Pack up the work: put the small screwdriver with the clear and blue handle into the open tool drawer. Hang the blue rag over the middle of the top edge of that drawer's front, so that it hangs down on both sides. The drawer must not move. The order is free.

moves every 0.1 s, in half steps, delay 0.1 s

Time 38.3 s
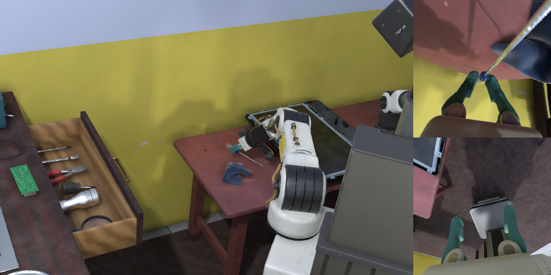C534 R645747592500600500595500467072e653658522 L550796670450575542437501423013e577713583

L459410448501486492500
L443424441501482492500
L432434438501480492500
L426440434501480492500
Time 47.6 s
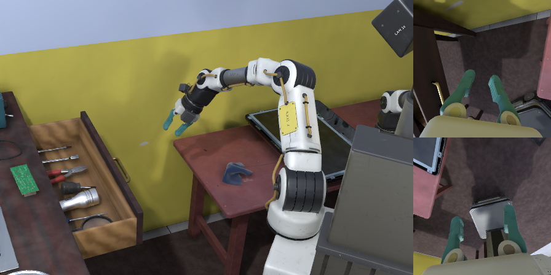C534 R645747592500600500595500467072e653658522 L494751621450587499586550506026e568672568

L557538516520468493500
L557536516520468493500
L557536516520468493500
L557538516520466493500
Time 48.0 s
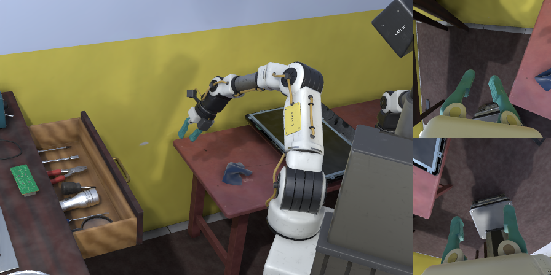C534 R645747592500600500595500467072e653658522 L506758625454589501584543533026e574675570

L557536516517466493500
L557536516517466493500
L557536516517468493500
L557538516517468493500
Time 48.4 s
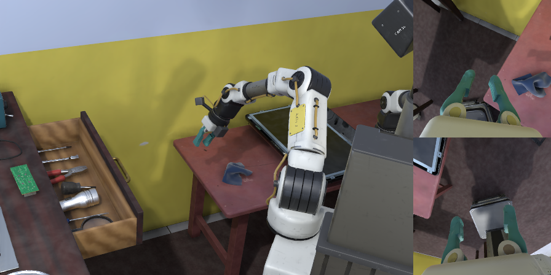C534 R645747592500600500595500467072e653658522 L520767629458591502572532561026e580679572

L556538518517466493500
L556536518517466493500
L558536518517466493500
L557536516515466492500
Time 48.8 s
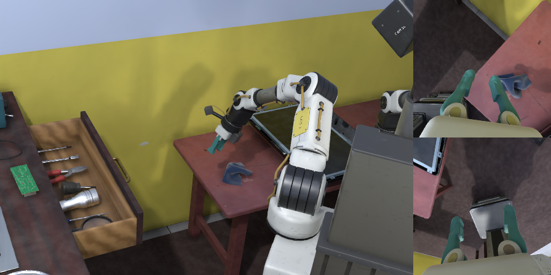C534 R645747592500600500595500467072e653658522 L531775633462593504556519581026e585684574

L557538516515466492500
L557538516516466491500
L556536518516466491500e527534506
L549532516513470494500
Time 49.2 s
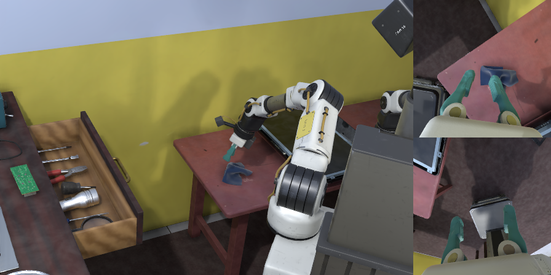C534 R645747592500600500595500467072e653658522 L543783637467594505534507594026e591690576

L539526511510476494500
L525516504507484496500
L513506502
L504502499
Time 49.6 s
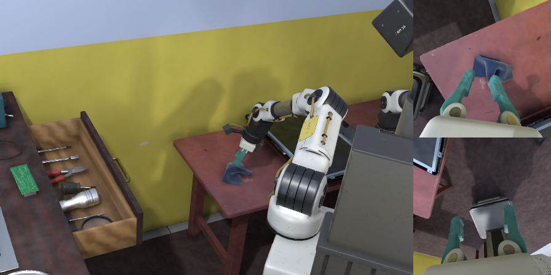C534 R645747592500600500595500468072e653658522 L550787639469595506519500598026e595695576

hold
hold
L494524500
L487548501
L483560499
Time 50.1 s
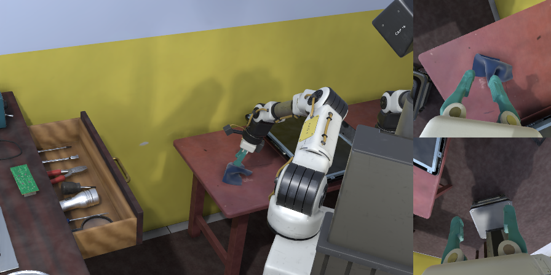C534 R645747592500600500595500467072e653658522 L550788639469595506519500598026e595697577

L483560499
L489556499
L492548499
L496538498
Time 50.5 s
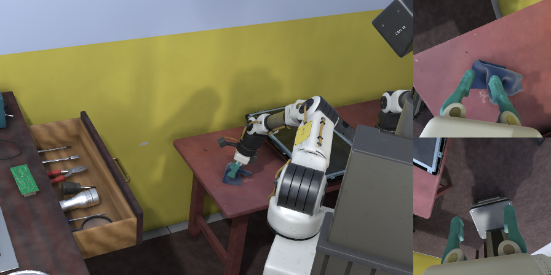C534 R645747592500600500595500467072e653658522 L547802639469595505519501598026e591706580

L499532498
L499520498
hold
L500508497499500498490
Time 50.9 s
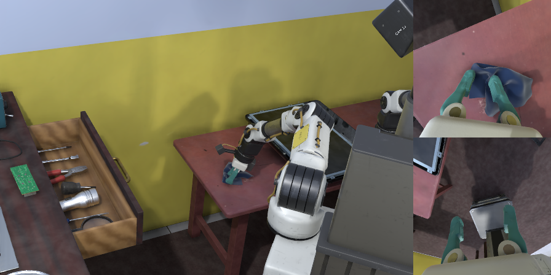C534 R645747592500600500595500468072e653658522 L546807640469595506519500598026e590710581

L500508497499500498490
L500508497500500500490
L500508497498500501490
L500506494498500501492
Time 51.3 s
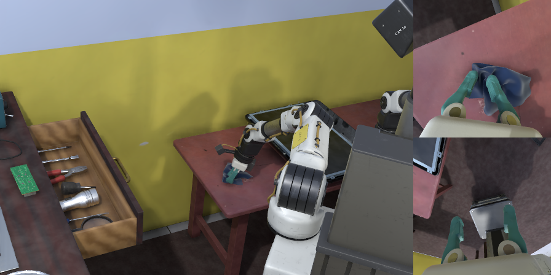C534 R645747592500600500595500467072e653658523 L546808640470595507519499598016e589710581

L499506496498500501494
L499504496
hold
hold
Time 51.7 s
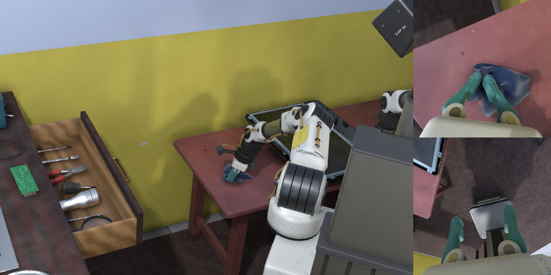C534 R645747592500600500595500467072e653658522 L546808640469595506519500598002e590710581

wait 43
R500498497 L499500496
R500488497e500488503 L499490496e500492500
R502474499e498472504 L500476497e498478501
R502460499e498460504 L502458499500500500495e498462501
R500450497e501456502 L500448497e500452500
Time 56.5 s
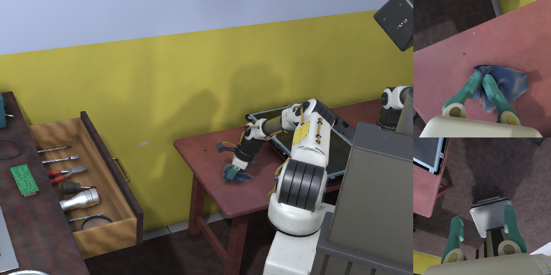C534 R645743592500600500595500467072e653655522 L546804640469595506519500598002e590708581

R500446497e502456499 L500444497e502450499
R500454497e501458502 L502452499e500456500
R502460499e501460504 L502458499e498460501
R502462499e500460506 L500460497e498462501
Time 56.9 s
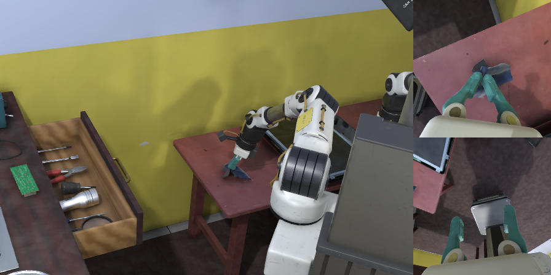C534 R645732592500600500595500468072e653646522 L546794639469595506519500598001e590697581

R502456499e500458503 L499456498e500458500
R500456497e500458503 L500454500e500458500
R500458497e500458503 L502456499e498460501
R500460497e500460503 L502458499e498460501
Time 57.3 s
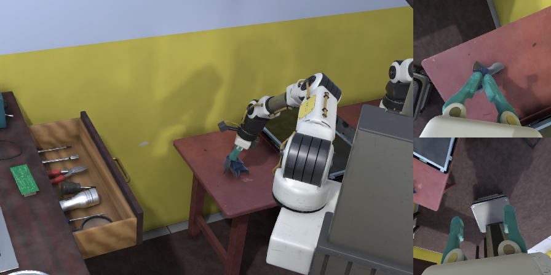C534 R645723592500600500595500468072e653636522 L546784640469595506519500598001e590688581

R500460497e500460503 L500460497e498462501
R502464499e500460506 L502464499e498466501
R503478497e499468508 L502476499e497476503
Le495494504
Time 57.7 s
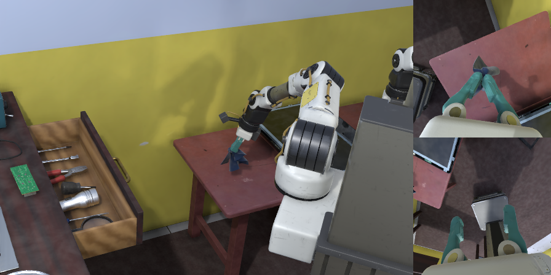C534 R645715592500600500595500467072e653627522 L546776640469595506519500598001e590679581

R500500497
L500500497
hold
hold
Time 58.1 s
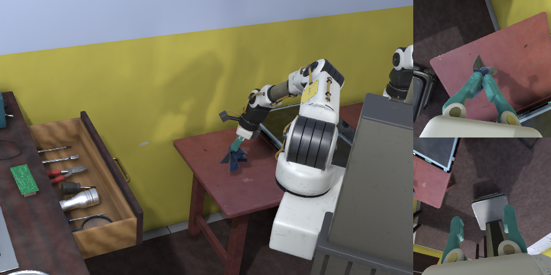C534 R645714592500600500595500467072e653625522 L546776640469595506519500598001e589678581

hold
hold
hold
hold
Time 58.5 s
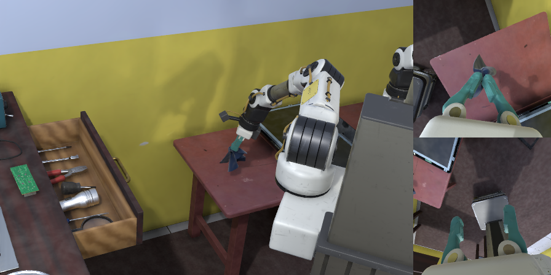C534 R645714592500600500595500467072e653625522 L546776640469595506519500598001e589678581

hold
hold
hold
hold
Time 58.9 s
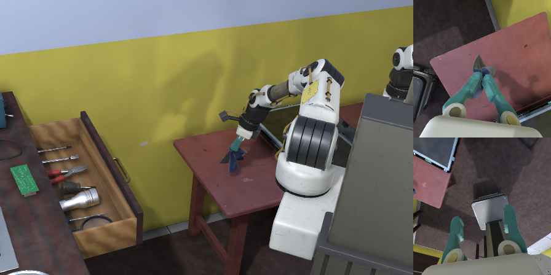C534 R645714592500600500595500467072e653625522 L546776640469595506519500598001e589678581

hold
hold
hold
hold
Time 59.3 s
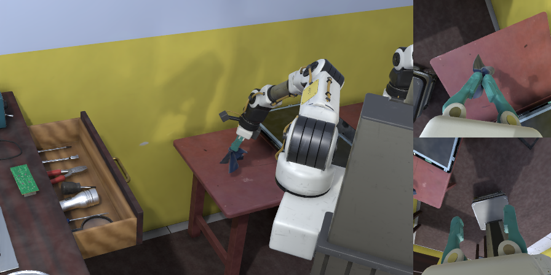C534 R645714592500600500595500467072e653625522 L546776640469595506519500598001e589678581

hold
hold
hold
hold
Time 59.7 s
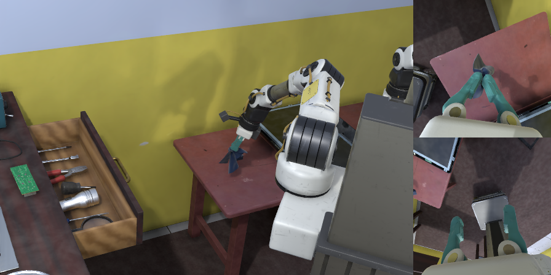C534 R645714592500600500595500467072e653625522 L546776640469595506519500598001e589678581

hold
hold
hold
hold
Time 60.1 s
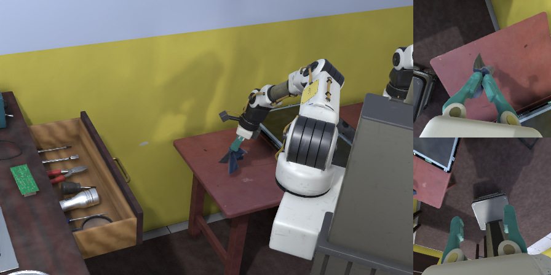C534 R645714592500600500595500467072e653625522 L546776640469595506519500598001e589678581

hold
hold
hold
hold
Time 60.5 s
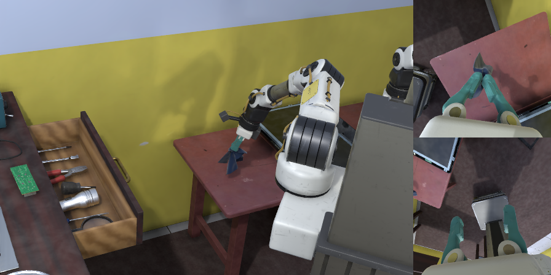C534 R645714592500600500595500467072e653625522 L546776640469595506519500598001e589678581

hold
hold
hold
hold
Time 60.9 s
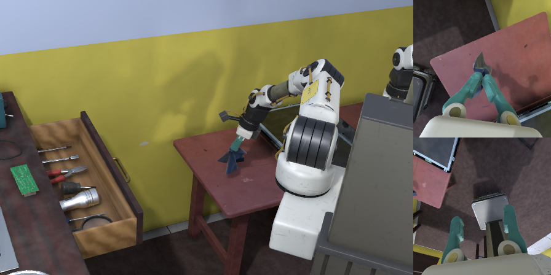C534 R645714592500600500595500467072e653625522 L546776640469595506519500598001e589678581

hold
hold
hold
hold
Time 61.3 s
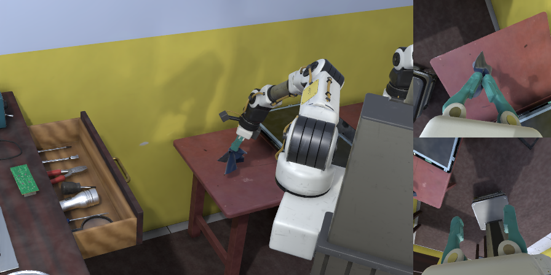C534 R645714592500600500595500467072e653625522 L546776640469595506519500598001e589678581

hold
hold
hold
hold
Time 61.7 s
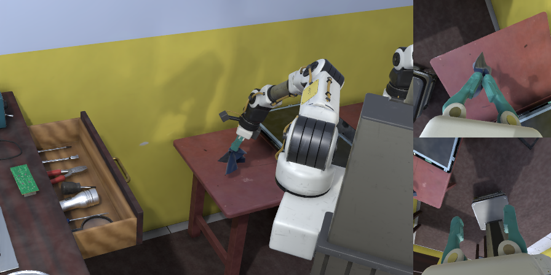C534 R645714592500600500595500467072e653625522 L546776640469595506519500598001e589678581

hold
hold
hold
hold
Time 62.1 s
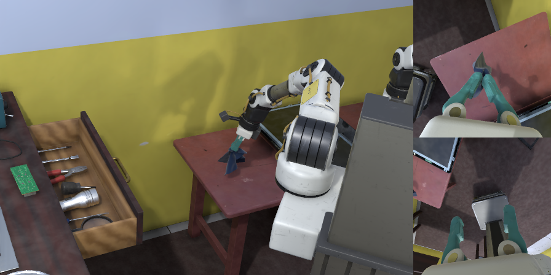C534 R645714592500600500595500467072e653625522 L546776640469595506519500598001e589678581

hold
hold
hold
hold
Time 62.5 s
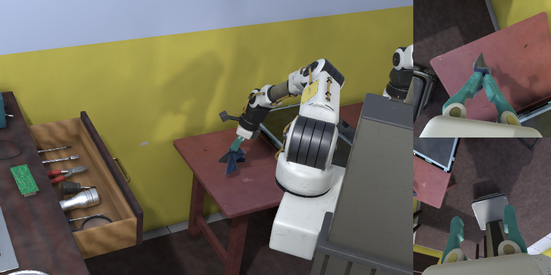C534 R645714592500600500595500467072e653625522 L546776640469595506519500598001e589678581

hold
hold
hold
hold
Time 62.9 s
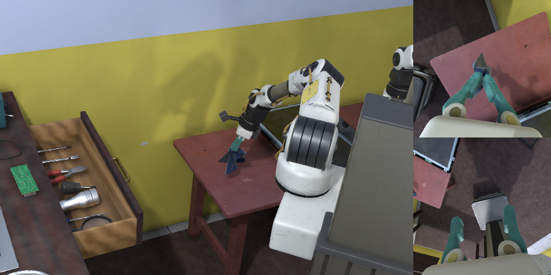C534 R645714592500600500595500467072e653625522 L546776640469595506519500598001e589678581

hold
hold
hold
hold
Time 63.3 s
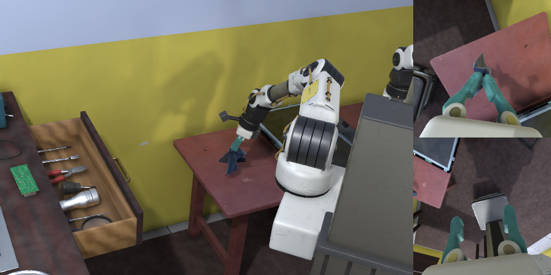C534 R645714592500600500595500467072e653625522 L546776640469595506519500598001e589678581

hold
hold
hold
hold
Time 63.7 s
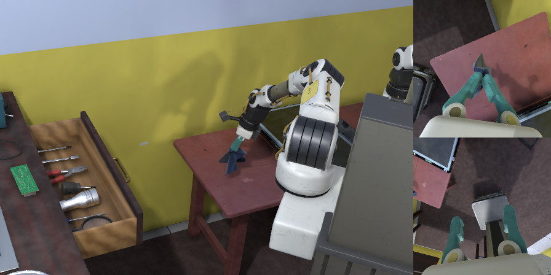C534 R645714592500600500595500467072e653625522 L546776640469595506519500598001e589678581

hold
hold
hold
hold
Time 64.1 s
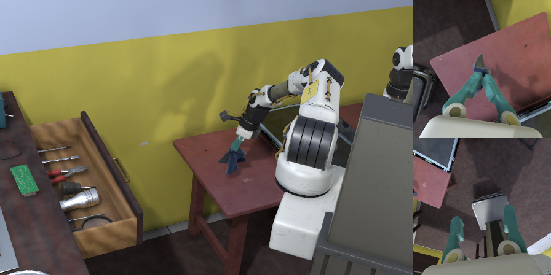C534 R645714592500600500595500467072e653625522 L546776640469595506519500598001e589678581

hold
hold
hold
hold
